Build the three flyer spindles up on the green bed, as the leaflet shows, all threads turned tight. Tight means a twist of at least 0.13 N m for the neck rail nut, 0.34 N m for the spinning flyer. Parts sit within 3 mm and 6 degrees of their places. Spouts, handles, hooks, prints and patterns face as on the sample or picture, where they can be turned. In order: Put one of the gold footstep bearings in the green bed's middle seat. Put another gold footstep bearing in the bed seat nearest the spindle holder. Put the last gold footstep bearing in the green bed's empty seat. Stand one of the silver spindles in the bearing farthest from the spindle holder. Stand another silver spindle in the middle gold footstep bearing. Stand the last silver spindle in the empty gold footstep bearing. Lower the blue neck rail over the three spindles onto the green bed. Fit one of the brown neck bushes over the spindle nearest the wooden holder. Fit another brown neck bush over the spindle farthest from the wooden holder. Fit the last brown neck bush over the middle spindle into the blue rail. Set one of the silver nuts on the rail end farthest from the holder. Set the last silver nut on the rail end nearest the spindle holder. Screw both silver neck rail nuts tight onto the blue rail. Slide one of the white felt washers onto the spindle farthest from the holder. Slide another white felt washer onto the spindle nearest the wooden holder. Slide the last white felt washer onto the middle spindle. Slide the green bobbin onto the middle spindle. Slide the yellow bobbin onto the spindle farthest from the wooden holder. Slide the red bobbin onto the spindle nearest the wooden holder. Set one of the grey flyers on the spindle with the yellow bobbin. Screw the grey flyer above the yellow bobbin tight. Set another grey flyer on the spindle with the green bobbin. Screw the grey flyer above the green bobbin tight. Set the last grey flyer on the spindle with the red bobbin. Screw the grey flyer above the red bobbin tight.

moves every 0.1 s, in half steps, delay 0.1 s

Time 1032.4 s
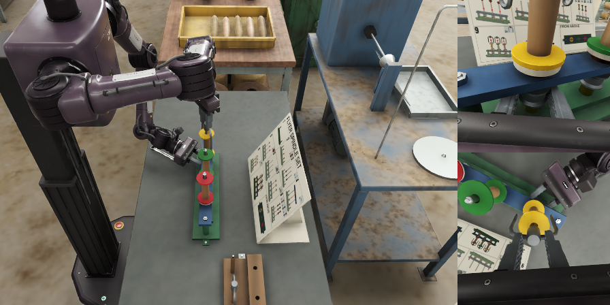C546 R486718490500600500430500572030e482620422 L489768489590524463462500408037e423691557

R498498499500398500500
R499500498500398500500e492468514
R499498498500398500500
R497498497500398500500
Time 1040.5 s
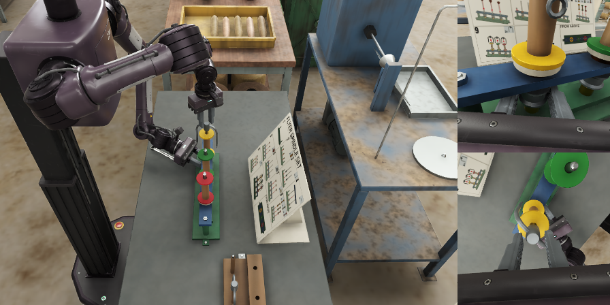C546 R486718490500600500432500426030e478607428 L489768489590524463462500408037e423691556

R499500498500394500500e499500502
R499498498500394500500e503506497
R498498499502394501500e503506497
R499498498500392500500e499500502
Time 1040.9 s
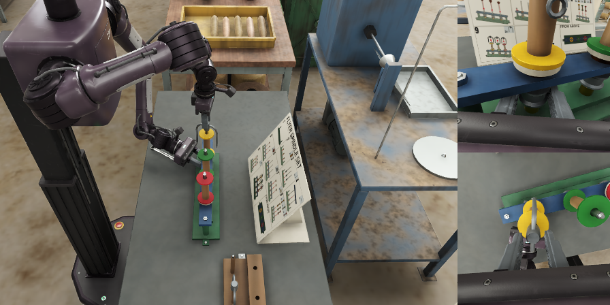C546 R486718490500600500497500400030e478607428 L489768489590524463462500408037e423691556

R497500497500392500500e499500502
R498500499500394500500e500500500
R498498499502394501500e500502500
R499498498502394501500e501500498
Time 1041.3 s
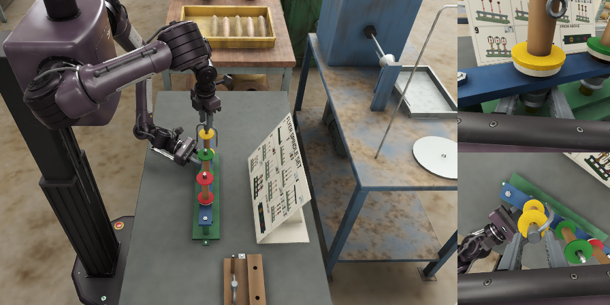C546 R486718490500600500577500436030e478607428 L489768489590524463462500408037e423691556

R499498498501394498500e500500500
R499500498501392498500e499500502
R496500499500392500500e499500502
R497498497500392500500e502504499
